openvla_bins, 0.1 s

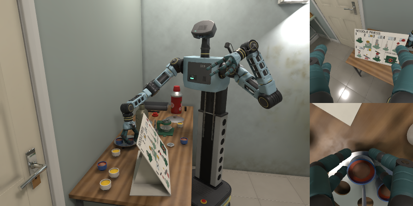R -161 253 1402, 11 99 10, -87 14 -47, 27, tips 19 -24 129, 19 20 129, -19 32 131, -19 -32 131. L 312 -160 1039, -80 58 -18, -30 -11 95, 112, tips 19 66 131, 19 -66 131, -19 -66 131, -19 66 131. Base. Camera 684, -1 -96 -28

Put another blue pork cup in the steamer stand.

128 130 128 128 128 128 61 128 128 128 128 128 128 128 128 128 128 128 128 128 128 128 128 128 128 255 128 128 128 128 128 128 128 128 128 128 128 128 128 128 128
